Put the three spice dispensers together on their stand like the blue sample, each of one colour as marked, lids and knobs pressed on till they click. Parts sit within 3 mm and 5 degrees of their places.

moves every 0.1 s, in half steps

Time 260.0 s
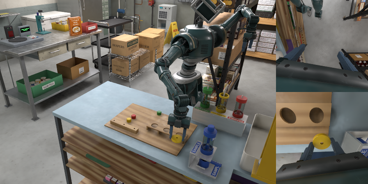C529 R557699486495598483595499469056e540629564 L708633666500600500572500569110e717575741

R569426552502474500500
R573432556502474500500
R576436558502474500500
R578438557502472500500
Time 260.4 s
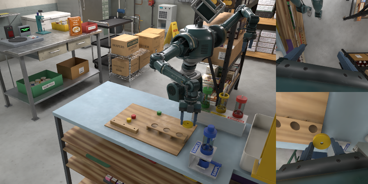C529 R573685498498598483599500488056e532623568 L708633666500600500572500569110e717575741

R578438557502472500500
R578438557500472500500
R580440559502472500500
R582442559502472498500
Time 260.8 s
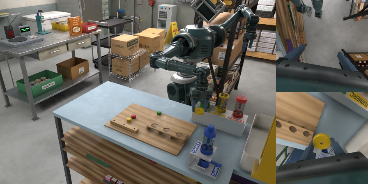C529 R588673509501599483600500506056e532621568 L708633666500600500572500569110e717575741

R582444559502470498500
R582448561500470500500e527496478
R584450563500470500500
R582450561502470500500
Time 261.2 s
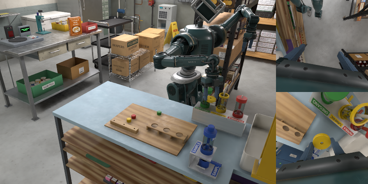C529 R608660524506599484595500531056e538621564 L708633666500600500572500569110e717575741

R582452561502470500500
R584452561500472500500
R584452563500472500500
R578458559500472500500
